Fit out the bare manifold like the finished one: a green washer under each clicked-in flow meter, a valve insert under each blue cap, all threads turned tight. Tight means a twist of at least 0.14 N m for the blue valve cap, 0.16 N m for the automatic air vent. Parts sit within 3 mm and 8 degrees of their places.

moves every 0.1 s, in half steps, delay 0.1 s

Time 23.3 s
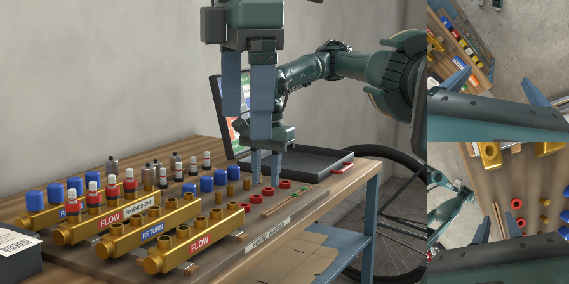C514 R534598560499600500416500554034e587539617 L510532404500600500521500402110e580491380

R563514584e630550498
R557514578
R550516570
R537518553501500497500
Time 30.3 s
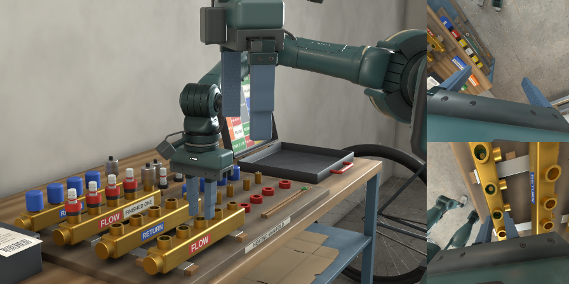C514 R498597512500600500416500554032e530523576 L510532403500600500521500402110e580491380

R547486565
R557494578
R559498586
R562500586
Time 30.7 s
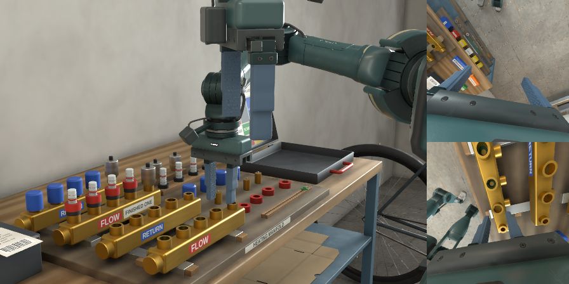C514 R511595529499600500416500554034e542524592 L510532403500600500521500402110e580491380

R563502588
R562504586
R561504585
R561506585
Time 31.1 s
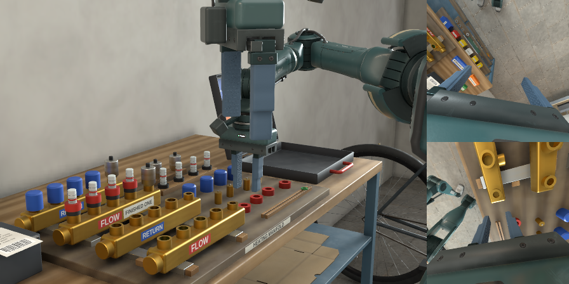C514 R524596548499600499416500554034e563531609 L510532403500600500521500402110e580491380

R563508588
R562508586
R562508586e629554520
R562510586501500497500e630556506
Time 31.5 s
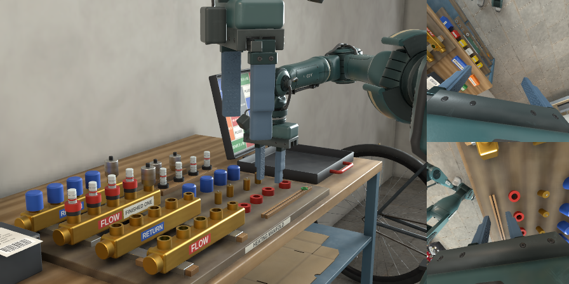C514 R536597565499600500416500554034e590542617 L510532404500600500521500402110e580491380

R564510585e629552492
R561512585e622538482
R561514585e616532472
R559514581
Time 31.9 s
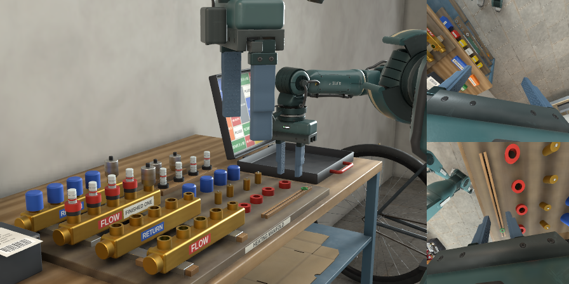C514 R549600583500600499416500554034e618551613 L510532403500600500521500402110e580491380

R554516573
R536516551
R519514528
R508512514
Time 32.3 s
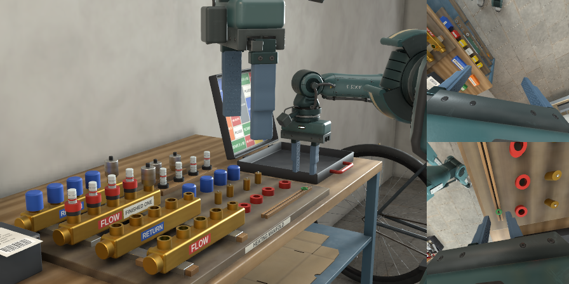C514 R558603595500600500416500554034e632552607 L510532403500600500521500402110e580491380

R502508503
R500504500
R499502498
hold
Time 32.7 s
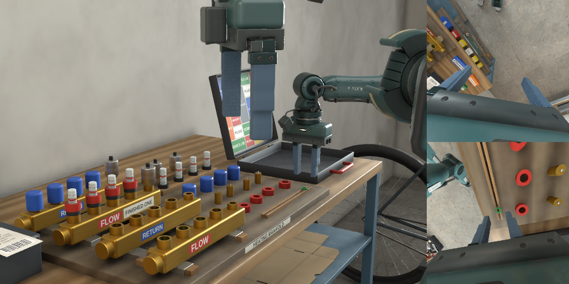C514 R558604595500600500416500554034e632552607 L510532403500600500521500402110e580491380

hold
hold
R497524499e499510498
R497546499e497510499
R497544499e496506500
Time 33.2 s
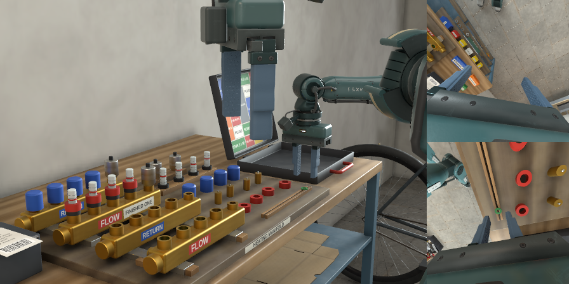C514 R558608595500600500416500554034e632553607 L510532403500600500521500402110e580491380

R500528500
R500514500
hold
R500502500
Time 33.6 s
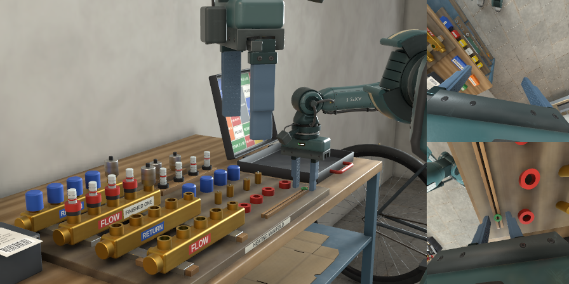C514 R558613595500600500416500554034e631553607 L510532403500600500521500402110e580491380

R500500500500500500480
R500500500
hold
hold
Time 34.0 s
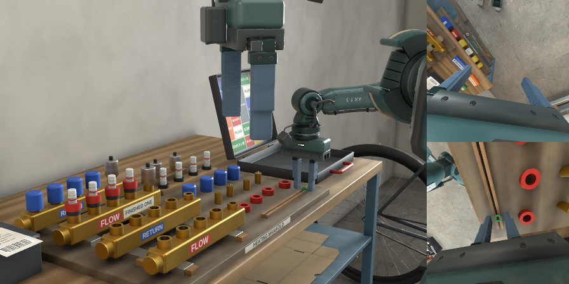C514 R558613595500600500416500554017e631553607 L510532403500600500521500402110e580491380

hold
hold
R496482493
R488460484
R473450463e461500517
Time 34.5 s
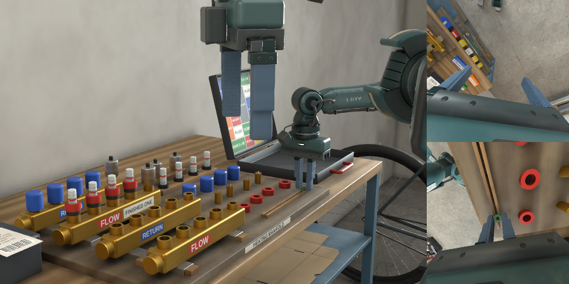C514 R556609593500600500416500554017e630553608 L510532404500600500521500402110e580491380

R458452442e434502526
R446460427
R441468421
R439472418
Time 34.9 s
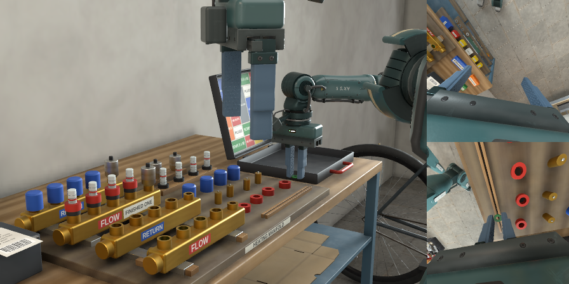C514 R546600578500600500416500554017e611550615 L510532404500600500521500402110e580491380

R440478417
R439482415
R437484416
R437488416
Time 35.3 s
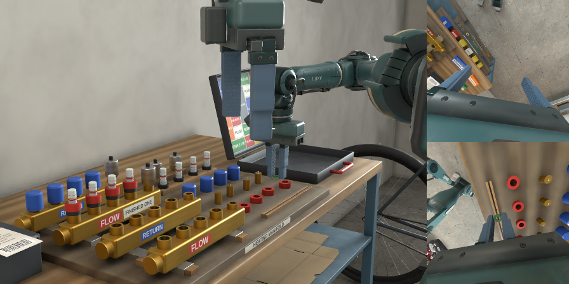C514 R534596562501600500416501554017e582538616 L510532404500600500521500402110e580491380

R439490415
R438490414499500503500e384446448
R436492415e395446439
R436494415
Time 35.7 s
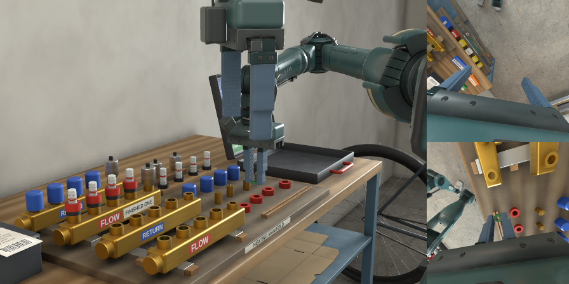C514 R521594544500600500416500554017e557526605 L510532404500600500521500402110e580491380

R439494415
R444496419
R449500428
R462502448
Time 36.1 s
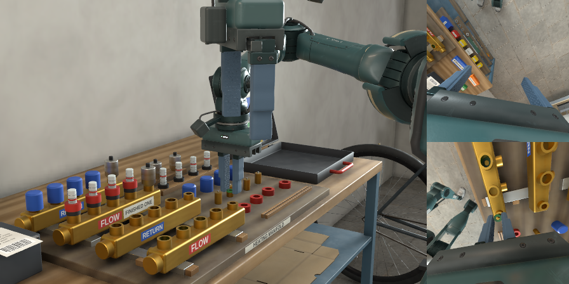C514 R507594524500600500416500554017e540521589 L510532403500600500521500402110e580491380

R477504470
R489506486
R495506496
R498504501
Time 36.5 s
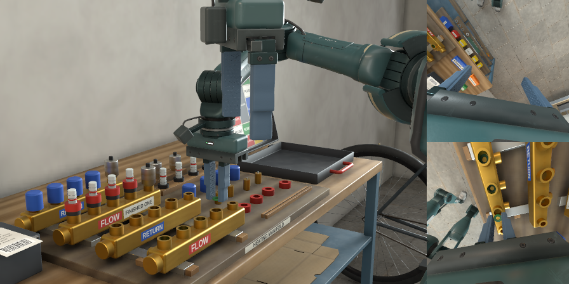C514 R503595520500600500416500554017e536521585 L510532404500600500521500402110e580491380

hold
hold
hold
R500514500
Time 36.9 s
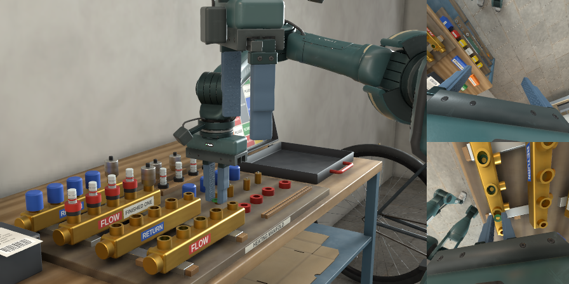C514 R503595520500600500416500554017e536521585 L510532403500600500521500402110e580491380

R502524499
R502522499
R500512500
R498506501
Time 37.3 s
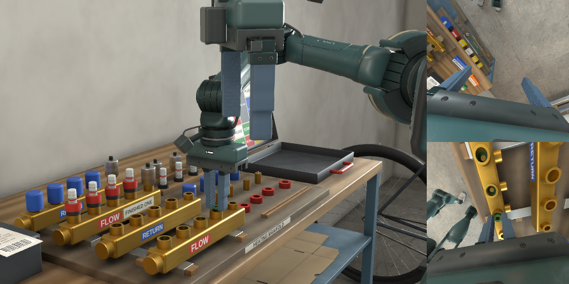C514 R503599520500600500416500554017e536523584 L510532403500600500521500402110e580491380

R500504500
hold
hold
R500502500500500500508
hold
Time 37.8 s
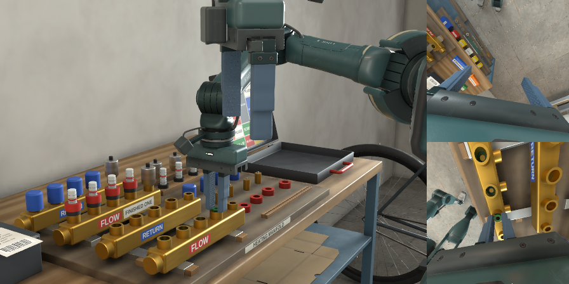C514 R503599520500600500416500554018e536523584 L510532403500600500521500402110e580491380

hold
hold
hold
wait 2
R496494509
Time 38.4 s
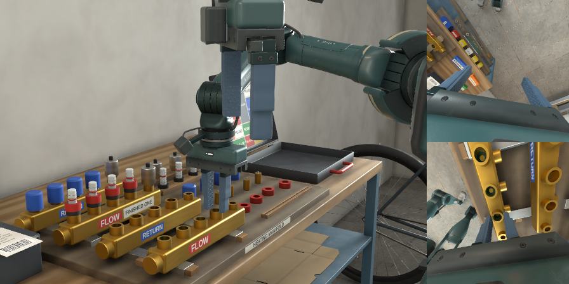C514 R503599520500600500416500554025e536523584 L510532404500600500521500402110e580491380

R491486524500500500507
R479482550
R468486575e532496537
R462490591e533504539
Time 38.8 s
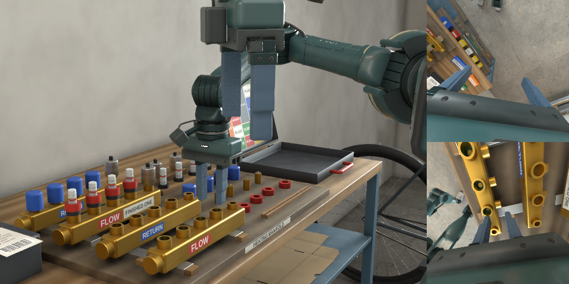C514 R498596533500600500416500554032e540523590 L510532404500600500521500402110e580491380

R459492598e536508539
R459496598
R459496598
R460496599
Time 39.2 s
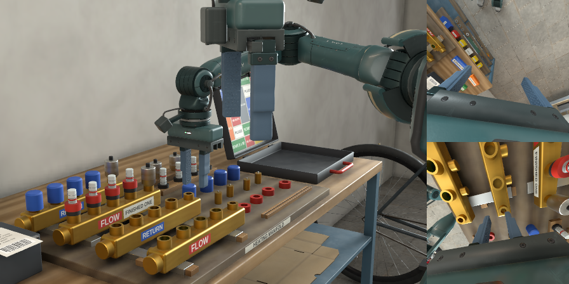C514 R490595552500600500416500554032e547525598 L510532403500600500521500402110e580491380

R458498600
R457498599500500500500
R457498599
R460500597e492498495
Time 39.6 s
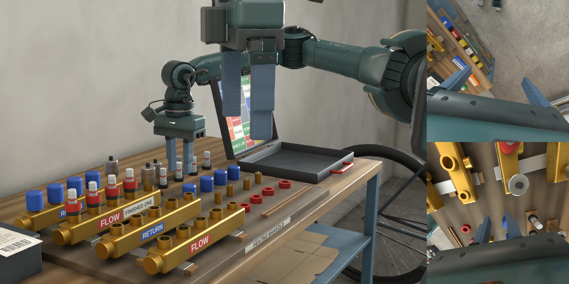C514 R480595574500600499416500554032e550527600 L510532403500600500521500402110e580491380

R459500595e487496489
R461500587e480506486
R467504574
R479506550
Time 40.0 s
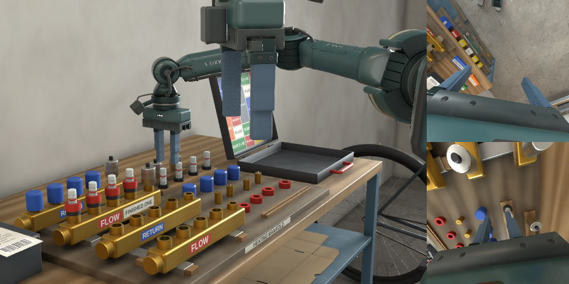C514 R472595595500600500416500554032e546528597 L510532404500600500521500402110e580491380

R488506526
R495506510
R497504502500500500500
hold
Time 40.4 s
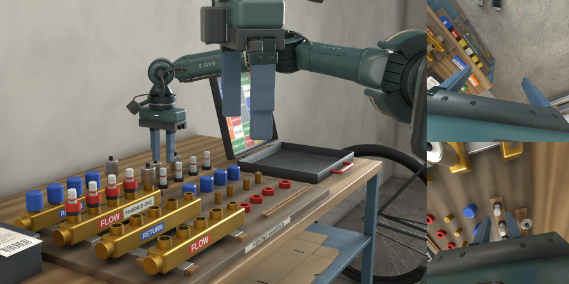C514 R470596597500600500416500554032e545529596 L510532403500600500521500402110e580491380

R500502500
hold
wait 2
R501512497
R501524497500500500492
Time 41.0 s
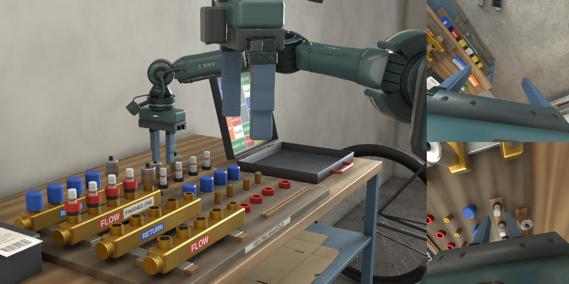C514 R471597596500600500416500554032e545529596 L510532403500600500521500402110e580491380

R501536497
R499544498
R500548500
R500544500
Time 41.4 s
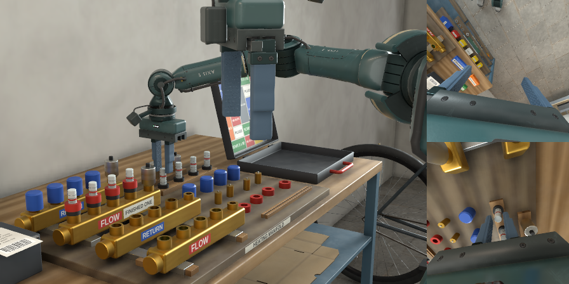C514 R471605596500600500416500554024e543533595 L510532404500600500521500402110e580491380

R500528500
R500510500
R500502500
hold
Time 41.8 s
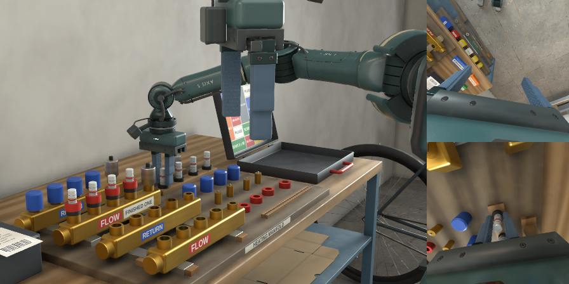C514 R471610596500600500416500554024e543535595 L510532403500600500521500402110e580491380

R500500500500500500488
hold
hold
hold
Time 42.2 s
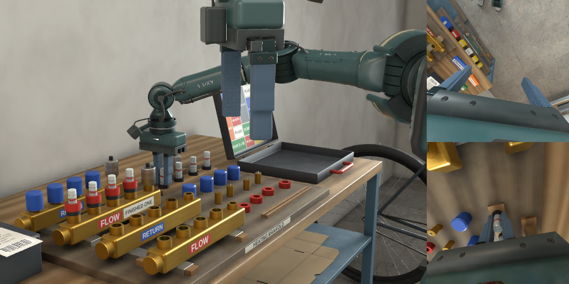C514 R471610596500600500416500554015e543535595 L510532403500600500521500402110e580491380

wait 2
R500476500
R500448500
R501424497
R503408489
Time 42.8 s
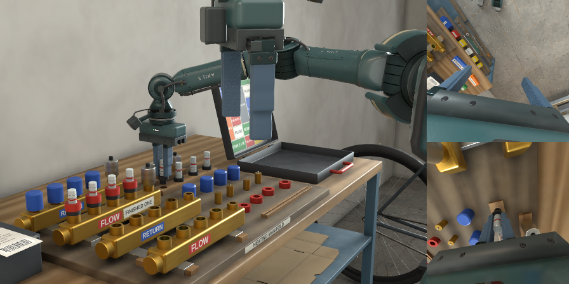C514 R471598596500600500416500554015e545531596 L510532404500600500521500402110e580491380

R504408467e509462504
R505418446e503462498
R507436423e499468494
R509454410
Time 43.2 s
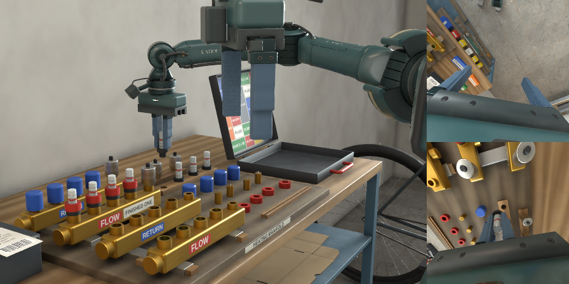C514 R472581582500600500416500554015e546523596 L510532403500600500521500402110e580491380

R510470400
R508480397
R508488394
R508494394
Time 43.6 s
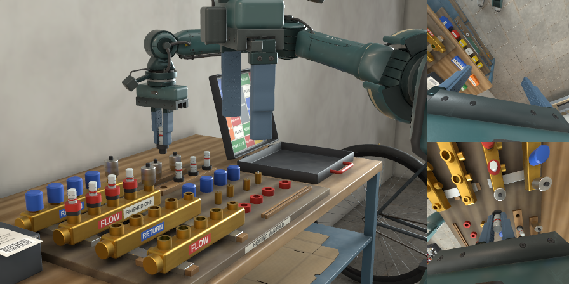C514 R474578560500600500416500554015e543520592 L510532403500600500521500402110e580491380

R509500396e474482464
R509502396500500500500e471484459
R509504396e469490456
R509510396e468492451
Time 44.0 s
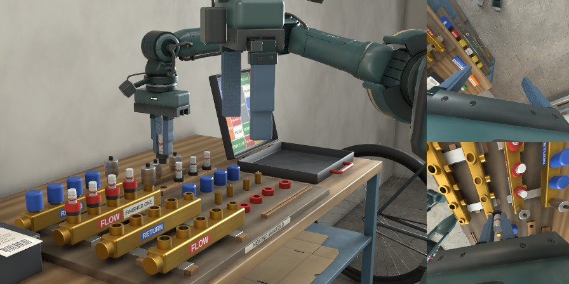C514 R476578540500600500416500554015e536517583 L510532404500600500521500402110e580491380

R508512397
R509514396
R509516396
R509518396
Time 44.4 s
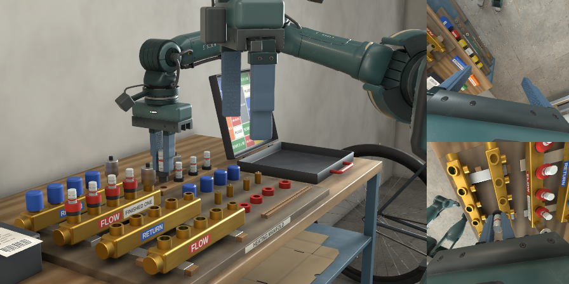C514 R478582514500600500416500554015e529516571 L510532404500600500521500402110e580491380

R509520396
R509520399
R508522406
R508522413e485504429
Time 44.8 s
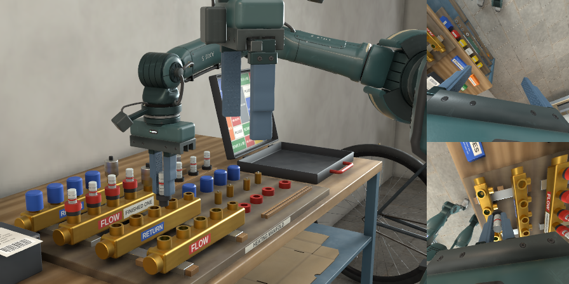C514 R480586492500600500416500554015e523518555 L510532403500600500521500402110e580491380

R505518439
R503512463
R501510486
R500508496
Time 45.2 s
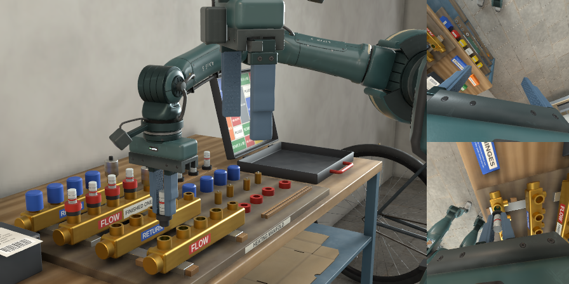C514 R481589485500600500416500554015e522519546 L510532404500600500521500402110e580491380

hold
R500502500
hold
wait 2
R501512502
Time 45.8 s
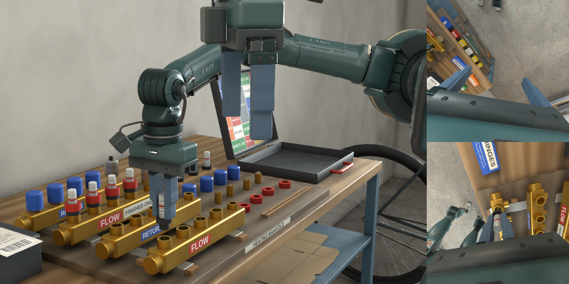C514 R481590485500600500416500554015e522520546 L510532404500600500521500402110e580491380

R501524502
R500532500
R500532500
R500528500
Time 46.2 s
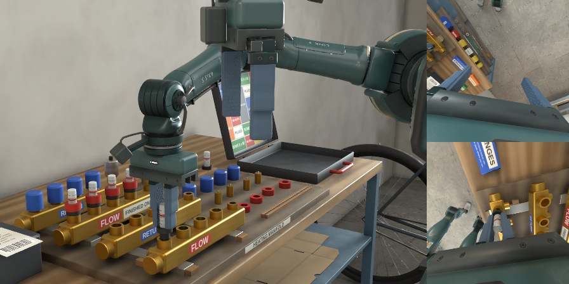C514 R481596485500600500416500554015e521523546 L510532403500600500521500402110e580491380

R500522500
R500518500
R500528500
R500534500
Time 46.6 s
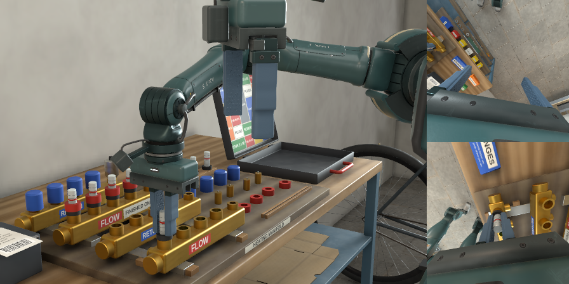C514 R481597485499600500416500554015e521524546 L511531404500600500521500402110e580491380

R500538500
hold
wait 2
R501528502
R501518502
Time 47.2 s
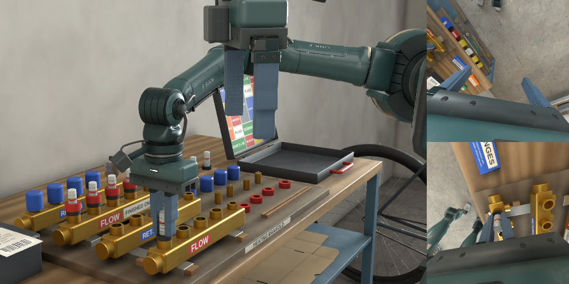C514 R481597485500600500416500554015e521524546 L511532404500600500521500402110e580491379

R500508500
R500500500
R500496500
R500494500
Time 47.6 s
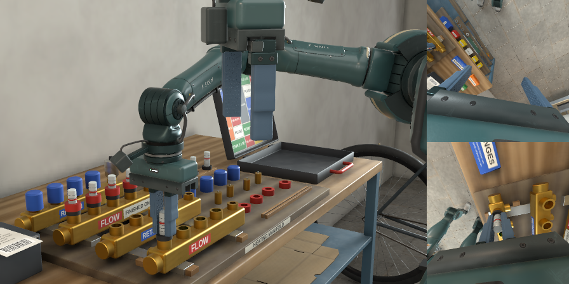C514 R481597485500600500416500554015e521524546 L510532403500600500521500402110e580491380

hold
hold
R500496500500500500510
R500498500500500500508
R500500500
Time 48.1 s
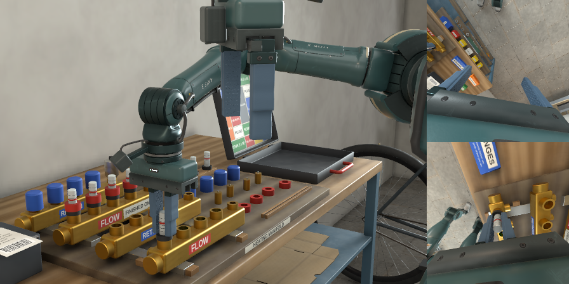C514 R481597485500600499416500554023e521524546 L511532404500600500521500402110e580491380

hold
hold
hold
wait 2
R501476502
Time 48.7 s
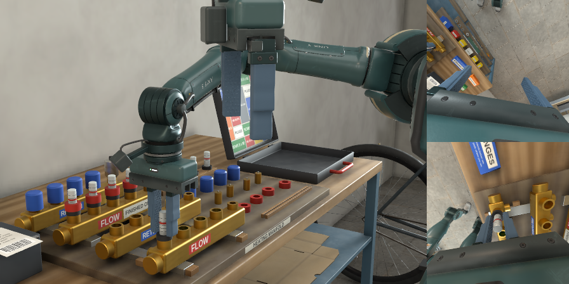C514 R481597485500600500416500554023e521524546 L510532404500600500521500402110e580491380

R501450502500500500509
R500426512
R500418528
R500426554
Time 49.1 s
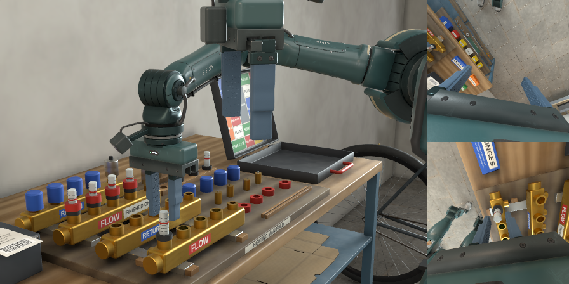C514 R481585487500600500416500554032e523517550 L510532403500600500521500402110e580491380

R500442577
R499462594e525476572
R497480600e526490573
R498490602e529498574
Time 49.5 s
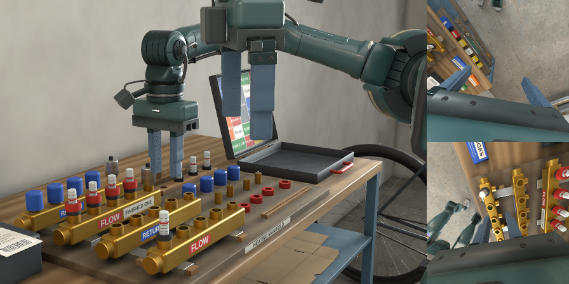C514 R481574505500600499416500554032e528513566 L510532404500600500521500402110e580491380

R499498606502500499500
R500506608
R499510606
R498514604
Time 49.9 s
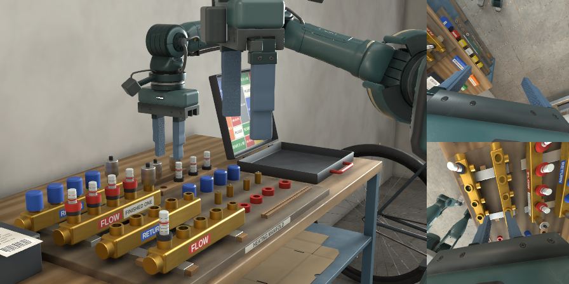C514 R480574528500600500416500554032e536515581 L510532404500600500521500402110e580491380

R499516603
R501518605
R499520603
R498524604e537516541
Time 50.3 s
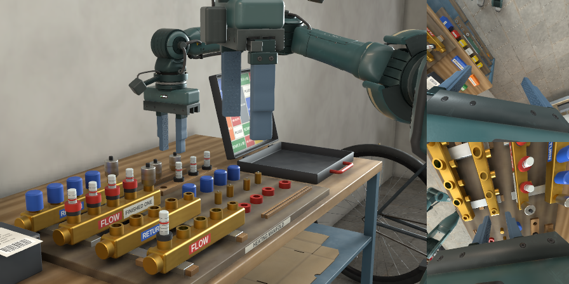C514 R480577551500600500416500554032e544520593 L510532403500600500521500402110e580491380

R498526602
R498526602
R498526602
R500528600
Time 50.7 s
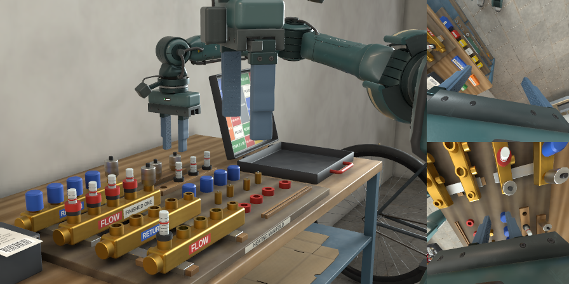C514 R480583573500600500416500554032e551524600 L510532403500600500521500402110e580491380

R500530600500500500500
R497532600
R498532597
R499530587
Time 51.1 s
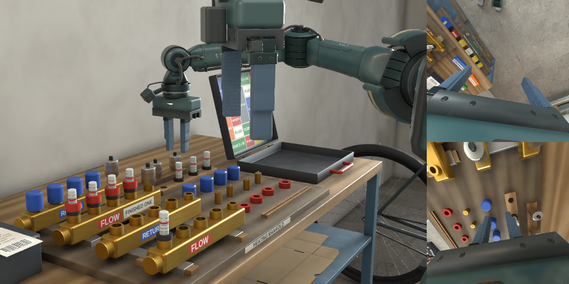C514 R480590595500600500416500554032e554528603 L510532404500600500521500402110e580491380

R499526571e497506499
R499520548e496502498
R498514524e496502498
R499510510e502502499
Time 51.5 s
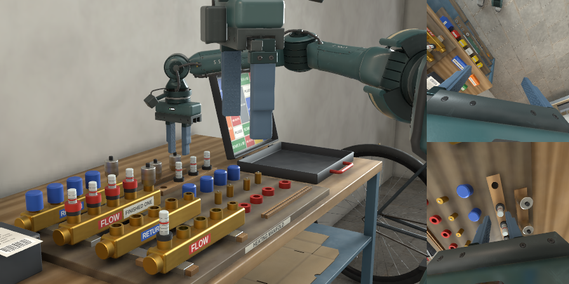C514 R480595609500600500416500554032e553529603 L510532404500600500521500402110e580491380

R499506503
hold
hold
hold
R500514500
